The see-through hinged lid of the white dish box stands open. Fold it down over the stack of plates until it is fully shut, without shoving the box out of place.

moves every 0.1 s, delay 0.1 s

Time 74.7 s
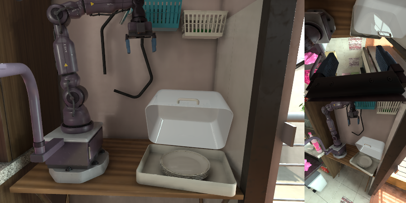C512 R486489446510599492598492516094e410458432

hold
R501500500500501500500
R504502500501504500500
R509506500503509499500
R515510499505515498500
R521514499507521497500
R527517498509527497500
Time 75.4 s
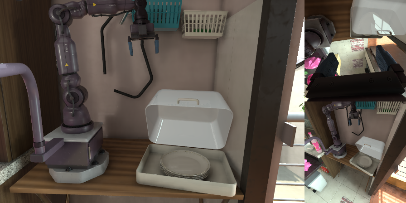C512 R490491445510599495599490503094e413458432

R531520496511532498500
R533522494512536498500
R534524492513540498500
R535526490513542498500
R534527488513542499500
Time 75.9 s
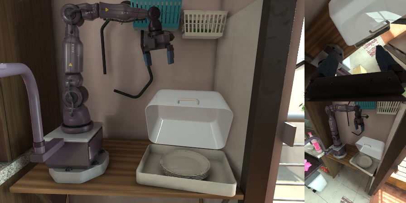C512 R506503443515599508581492442094e424458433

R532527486514542499500
R530527483513541500500
R526525483512537500500
R522521484510533500500
R518518486509528500500
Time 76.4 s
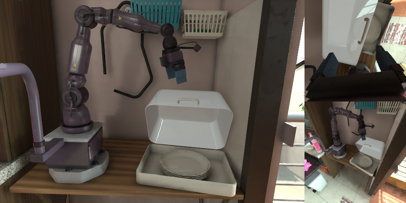C512 R523517435525595515517511402094e437460431

R514514488507522500500
R509510492505515500500
R505505495502508499500
R501502498
R500500500500500500500
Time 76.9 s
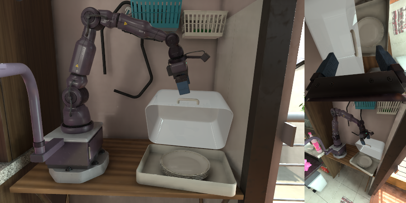C512 R530524429531594516481522404094e442461430

hold
hold
R505514503500500500460
R509528506500500500460
R509528506500500500460
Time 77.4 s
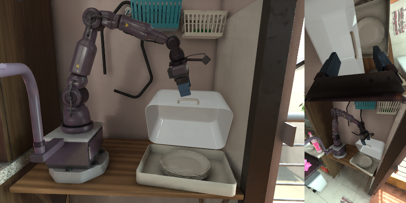C512 R531528430531594516481523404070e443461430

R507520504500500500466
R504514502
R502508501
R501504501
hold
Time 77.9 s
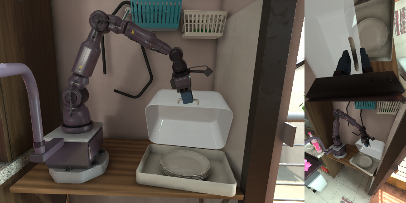C512 R534537431531594516481523404026e449464430

hold
R500500500500500500482
hold
hold
hold
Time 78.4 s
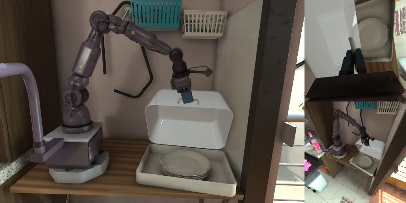C512 R534537432531594516481522404009e449464430

hold
R500499500500500500497
R500499500500500500505
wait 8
R499502492503501499500
R497507483507501499500
R496513474510501498500
R495517469512500498500
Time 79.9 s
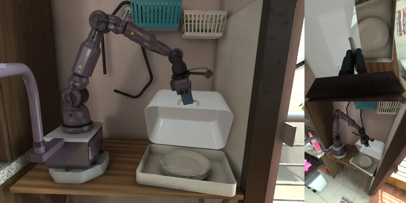C512 R534539429532592521482528406010e450464428

R494523465514500498500
R493528463516501498500
R493532465517501498500
R494534467516501498500
R494536471516501498500
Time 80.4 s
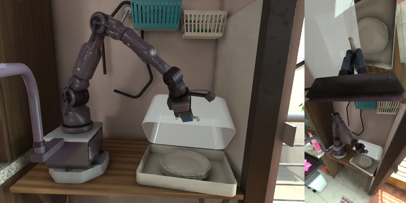C512 R530551411537581546485554417010e455469413

R495538474516501498500
R495540477516500498500
R496542480516500498500
R496543483517500498500
R497542486516500498500
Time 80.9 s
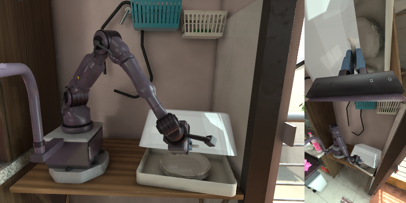C512 R528572397542560568489578438010e464487391

R498538491514500499500
R498532494511500499500
R499524497508500500500
R499518498506500500500
R499512499504500500500
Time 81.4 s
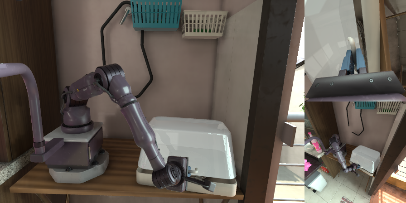C512 R527591392544539581493591459010e467511377

R499508500502500501500
hold
R499503500
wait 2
R499503500499500501515
R499503500499500501508
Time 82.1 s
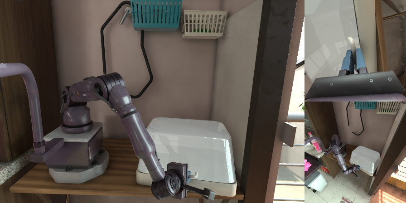C512 R527594392545535582494593464010e467516376

hold
hold
R499498497
R496496492
R493492486499500501526
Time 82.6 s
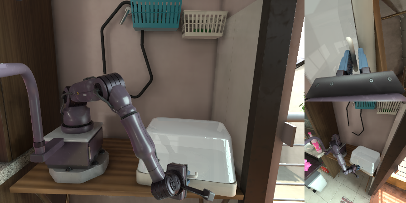C512 R526595392544536582493593463018e467516376

R490488480
R488483477497501501540
R487476476494501502522
R488471477492501504520
R490468481490501506500
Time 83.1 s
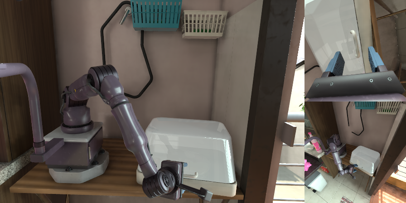C512 R521587381544541580490590458061e463509375

R492470485489501506517
R493475487490501505500
R495484490493500503500
R498493495
hold
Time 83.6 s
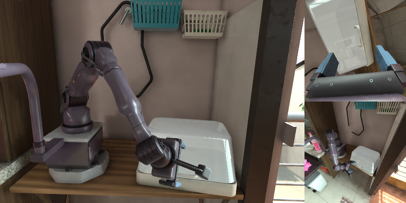C512 R516573373541559570482580443094e459494381

hold
hold
hold
R500501500
hold
R500501500
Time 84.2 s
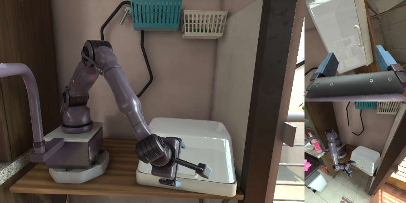C512 R516572372541559570482580443094e459494381

hold
hold
hold
hold
hold
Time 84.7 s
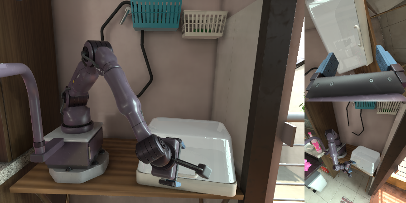C512 R516573372541559570482580443094e459494381

hold
hold
hold
hold
hold
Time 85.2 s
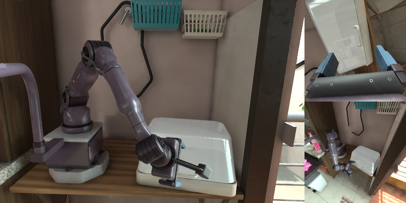C512 R516573372541559570482580443094e459494381

done
